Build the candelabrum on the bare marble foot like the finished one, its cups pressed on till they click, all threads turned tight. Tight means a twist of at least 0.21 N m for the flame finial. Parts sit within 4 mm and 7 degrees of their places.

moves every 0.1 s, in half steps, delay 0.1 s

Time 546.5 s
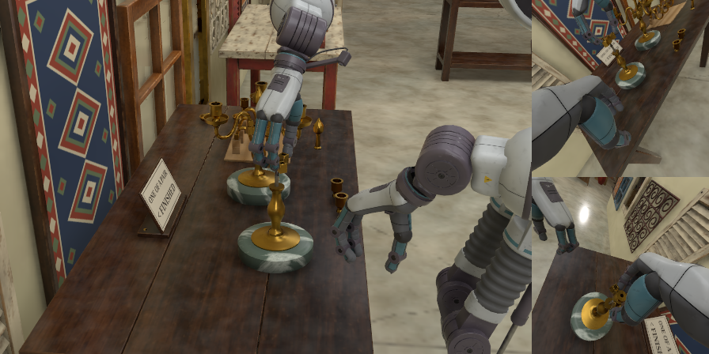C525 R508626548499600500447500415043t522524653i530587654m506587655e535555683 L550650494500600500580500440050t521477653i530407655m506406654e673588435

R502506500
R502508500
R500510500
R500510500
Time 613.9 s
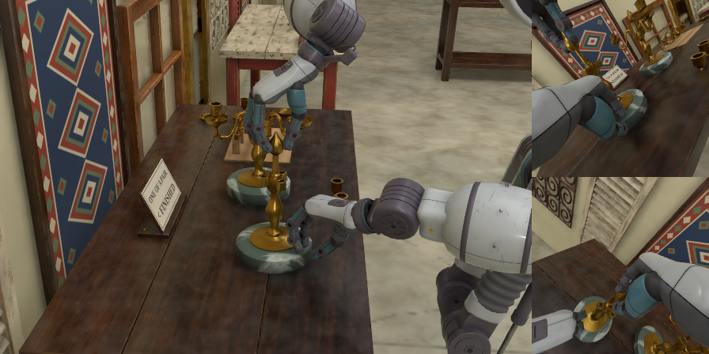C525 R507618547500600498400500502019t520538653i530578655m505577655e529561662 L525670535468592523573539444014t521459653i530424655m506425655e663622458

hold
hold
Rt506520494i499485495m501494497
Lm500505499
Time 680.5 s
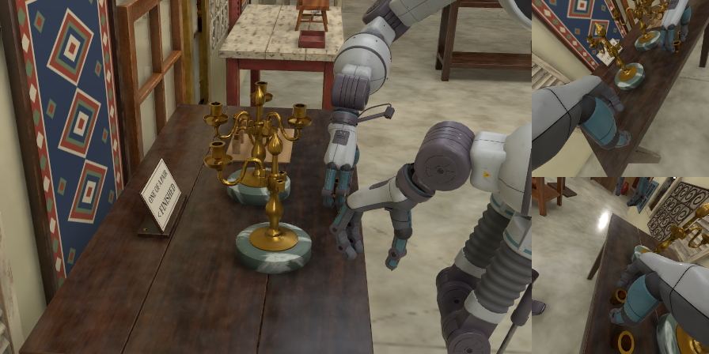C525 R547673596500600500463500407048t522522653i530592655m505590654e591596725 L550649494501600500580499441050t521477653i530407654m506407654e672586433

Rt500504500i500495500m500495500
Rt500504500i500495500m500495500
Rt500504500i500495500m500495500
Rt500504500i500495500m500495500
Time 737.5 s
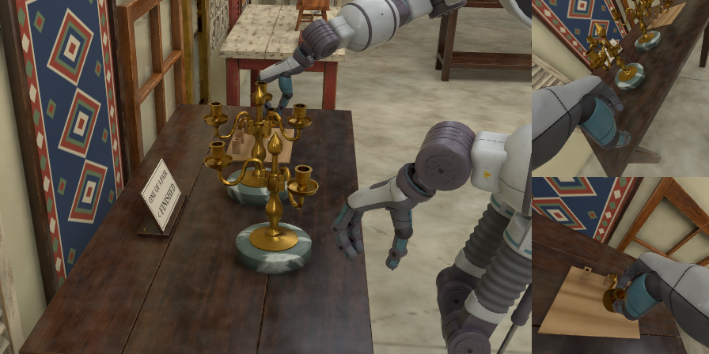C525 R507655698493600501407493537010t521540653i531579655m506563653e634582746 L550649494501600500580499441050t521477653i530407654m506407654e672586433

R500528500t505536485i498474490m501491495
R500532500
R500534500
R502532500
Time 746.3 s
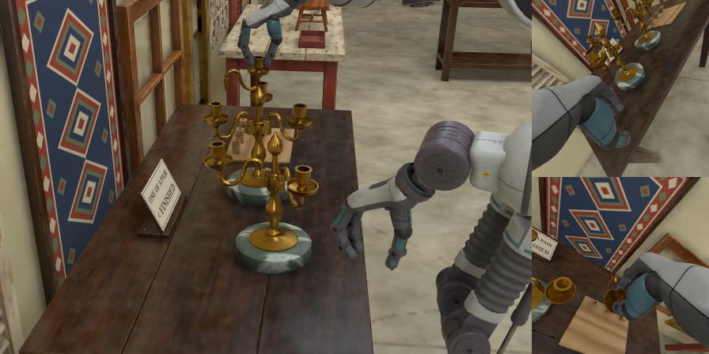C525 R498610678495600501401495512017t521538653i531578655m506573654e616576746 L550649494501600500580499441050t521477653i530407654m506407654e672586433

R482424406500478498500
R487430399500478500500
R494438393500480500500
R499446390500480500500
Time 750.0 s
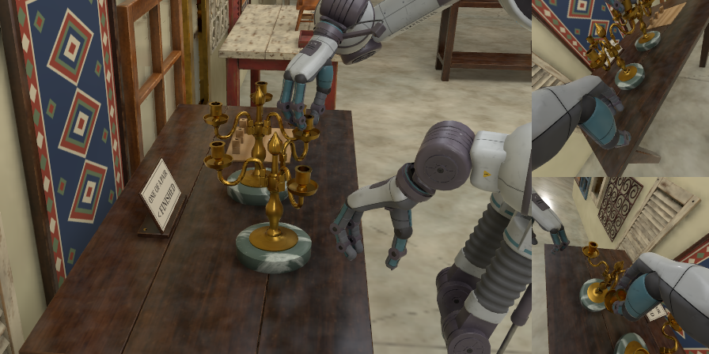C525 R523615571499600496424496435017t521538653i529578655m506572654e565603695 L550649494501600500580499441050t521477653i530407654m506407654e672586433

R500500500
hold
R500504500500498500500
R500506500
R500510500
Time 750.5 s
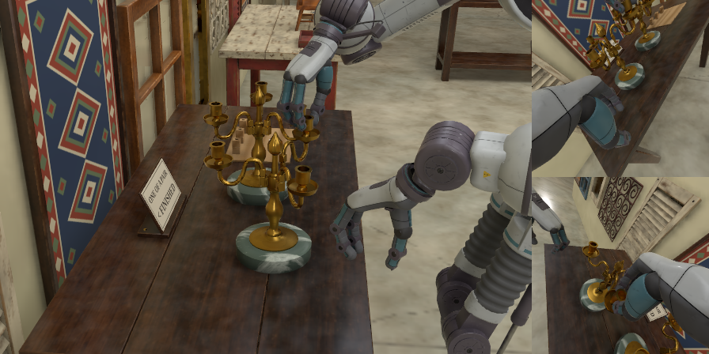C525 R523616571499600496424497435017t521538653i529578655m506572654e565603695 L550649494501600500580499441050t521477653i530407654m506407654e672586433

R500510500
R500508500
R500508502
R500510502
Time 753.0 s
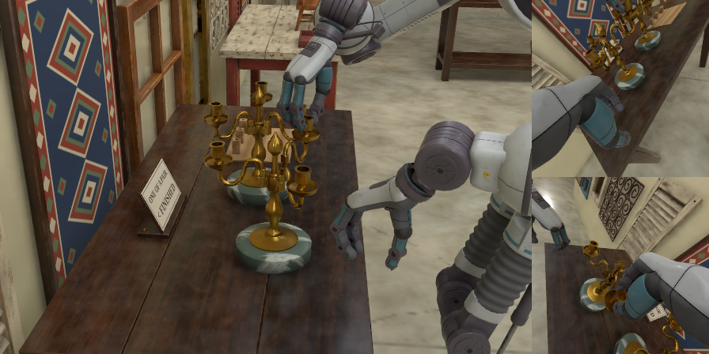C525 R523616571499600497424497435017t520537653i529577654m506572654e565603695 L550649494501600500580499441050t521477653i530407654m506407654e672586433

R501498494509516502500
R501498494
hold
hold
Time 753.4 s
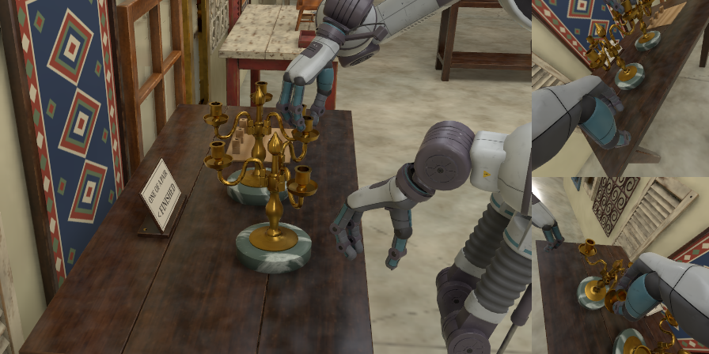C525 R523616570498600501420499441017t520537653i529577655m506572654e562604691 L550649494501600500580499441050t521477653i530407654m506407654e672586433

hold
hold
hold
R502500500
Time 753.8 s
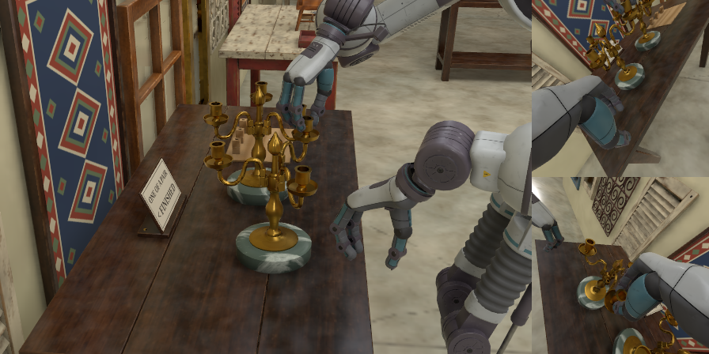C525 R523616570498600501420499441017t520537653i529577655m506572654e562604691 L550649494501600500580499441050t521477653i530407654m506407654e672586433

R502502502500498502500
R503504504
R503506504
R502508502
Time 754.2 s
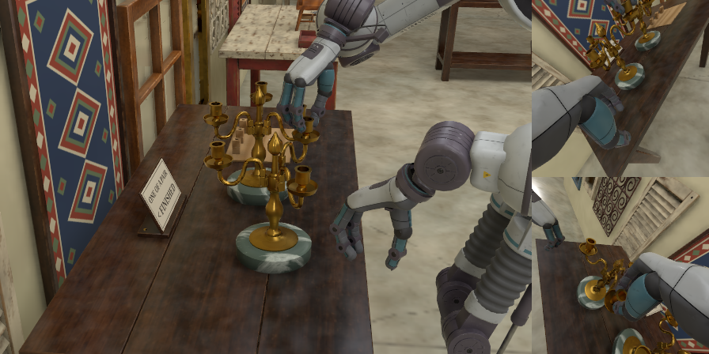C525 R523616570497600501420498440017t520537653i529577655m506572654e563604692 L550649494501600500580499441050t521477653i530407654m506407654e672586433

R500510500
R500510500
R500510500
R500510502
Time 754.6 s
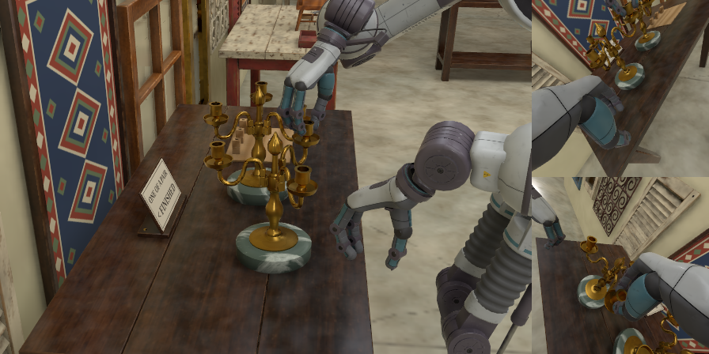C525 R523618570497600501420498440017t520537653i529577655m506572654e564605692 L550649494501600500580499441050t521477653i530407654m506407654e672586433

R500510502
R500510500
R500510500
R500508500
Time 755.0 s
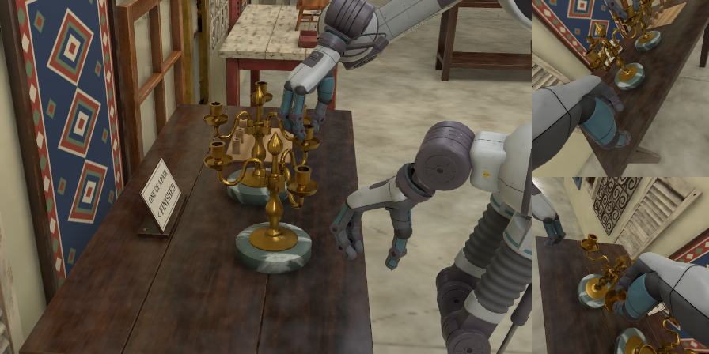C525 R523621571497600501420498440017t520537653i529577655m506572654e565606693 L550649494501600500580499441050t521477653i530407654m506407654e672586433

Rt505525492
hold
hold
Rt504521493i500482494m501496498
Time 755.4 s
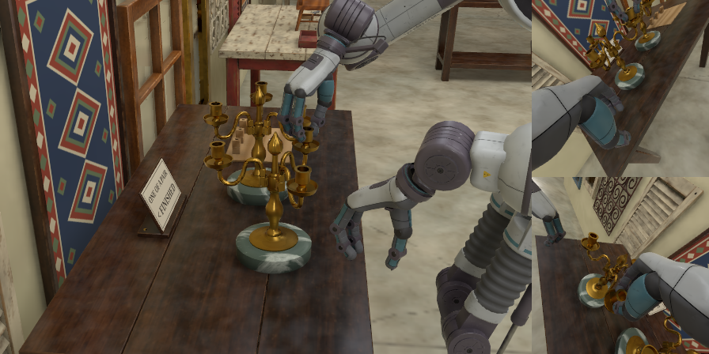C525 R523622571497600501420498440017t521537653i529577655m506572654e566606693 L550649494501600500580499441050t521477653i530407654m506407654e672586433

R500500500502502500500t501509498i500492498m500498499
R500500500502500500500t499500500i499500500m500501500
R500498500500498500500t500499500i499501500
R500484500m500501500
R502464502500500500500t500500499i500501500m500501500
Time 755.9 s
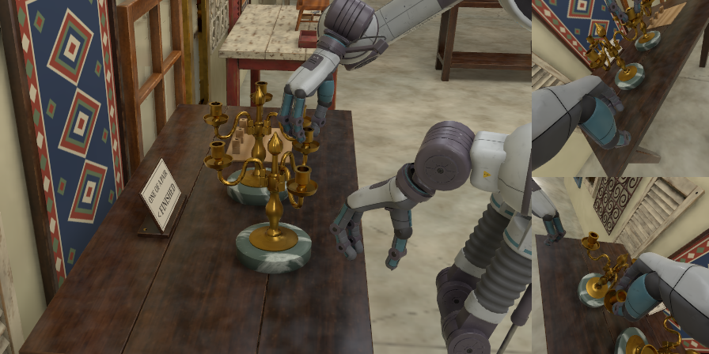C525 R523622571497600501420498439021t520535653i529579655m506574655e565606693 L550649494501600500580499441050t521477653i530407654m506407654e672586433

R503436507t500499500i500502500m500503500e473470499
R507418517t501495500i500506500m500507500e468460504
R514410532t501492501i501509500m500513500e473454517
R521414543t501490500i501510500m500514500e483458526
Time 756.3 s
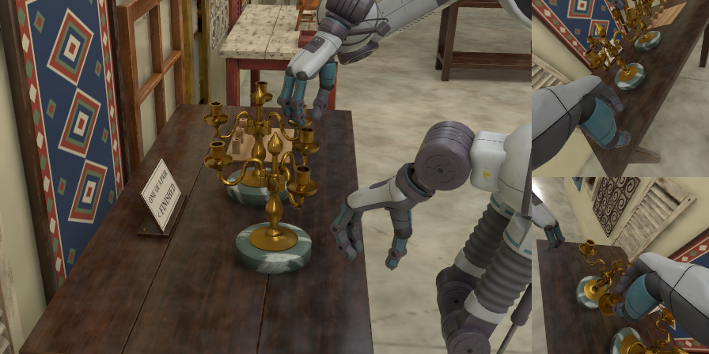C525 R524611572496600501420498440025t520534653i529581655m506577655e561601693 L550649494501600500580499441050t521477653i530407654m506407654e672586433

R524420548t500489500i501511500m500514500e490458531
R521428547t500489500i500511500m500512500
R517450535t500489500i500511500m500511500
R511466524t500488500i500511500m500511500
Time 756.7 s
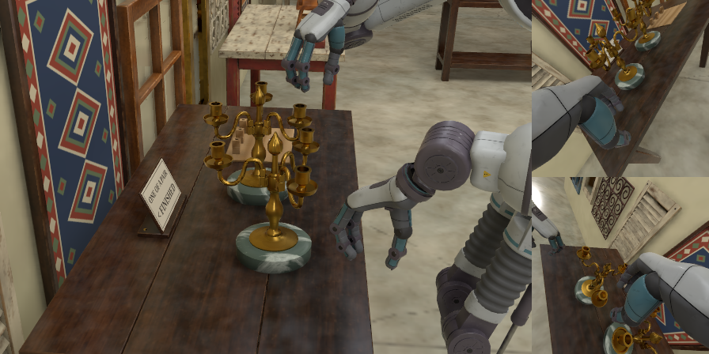C525 R528595581496600501420498439053t521521653i530595655m506594655e559593698 L550649494501600500580499441050t521477653i530407654m506407654e672586433

R506486511m500508500
Rt500496500m500505500
hold
hold
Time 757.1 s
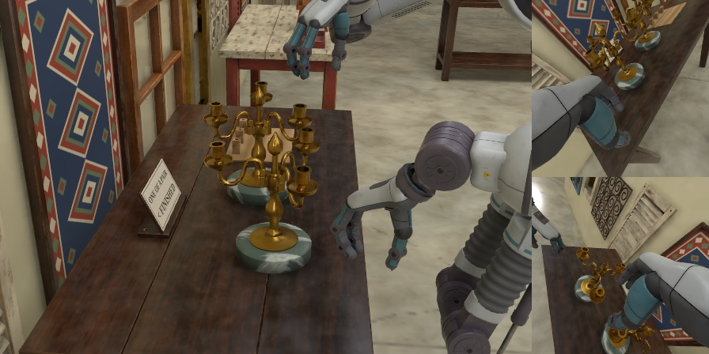C525 R530590584497600501420498440075t521510653i530605655m505605655e559591701 L550649494501600500580499441050t521477653i530407654m506407654e672586433

hold
hold
hold
hold
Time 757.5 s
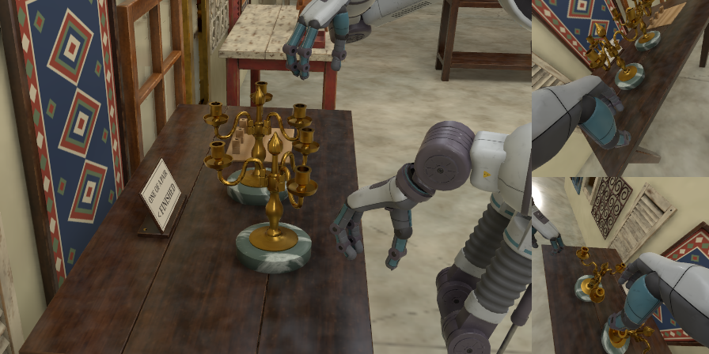C525 R530591584497600502420498440075t521510653i530606655m505605655e559591701 L550649494501600500580499441050t521477653i530407654m506407654e672586433

hold
hold
hold
hold
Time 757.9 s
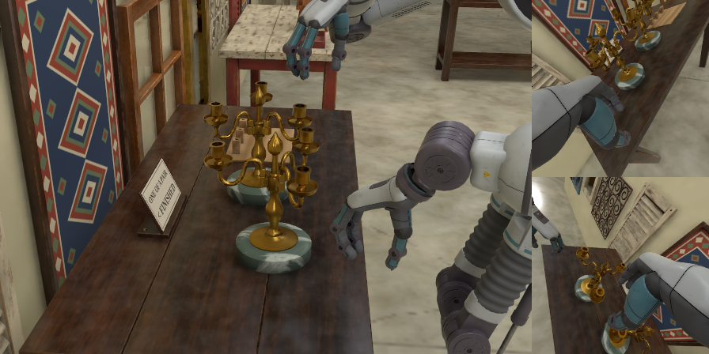C525 R530591584497600502420498440075t521510653i530606655m505605655e559591701 L550649494501600500580499441050t521477653i530407654m506407654e672586433

done
